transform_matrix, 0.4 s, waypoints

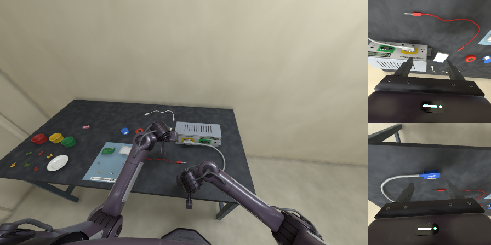R 394 14 89, 37 5 -93, -14 99 -1, 82. L 563 140 191, 48 -1 -88, 0 100 -1, 85. Base. Camera 136 9 764, 70 7 -71, 10 -99 0
right matrix: -0.917 -0.141 0.372 0.394 -0.133 0.990 0.047 0.014 -0.375 -0.007 -0.927 0.089; gripper: 0.082
left matrix: -0.876 0.002 0.482 0.563 -0.001 1.000 -0.005 0.140 -0.482 -0.005 -0.876 0.191; gripper: 0.085
base: 0.000 0.000 0.000

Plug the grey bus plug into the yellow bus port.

right matrix: -0.917 -0.143 0.372 0.391 -0.134 0.990 0.050 0.023 -0.375 -0.004 -0.927 0.083
left matrix: -0.876 0.002 0.482 0.563 -0.001 1.000 -0.005 0.140 -0.482 -0.004 -0.876 0.191
